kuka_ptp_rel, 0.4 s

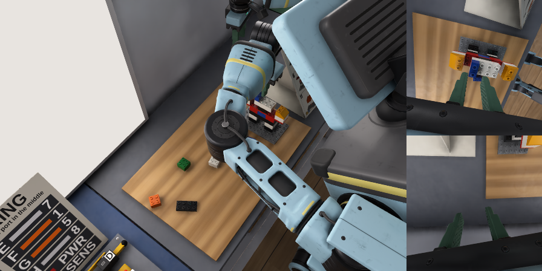R joints 128 28 -91 59 94 -95 -160, 660 -252 932, 0 0 -100, -18 98 0, 41. L joints 122 -7 -84 73 -91 96 -11, 486 -112 911, 0 0 -100, -100 2 0, 25. Torso joints 346. Base. Camera 153 535 1741, 37 -41 -83, -79 -61 -6

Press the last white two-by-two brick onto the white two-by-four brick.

R: PTP_REL {A1 -2.67, A2 -1.60, A3 -0.71, A4 9.50, A5 -0.50, A6 3.30, A7 10.96}
L: PTP_REL {A1 -0.93, A2 13.11, A3 1.29, A4 18.62, A5 1.76, A6 1.44, A7 8.03}
L: GRIP(43.0)
SET_torso({t1 4.2})
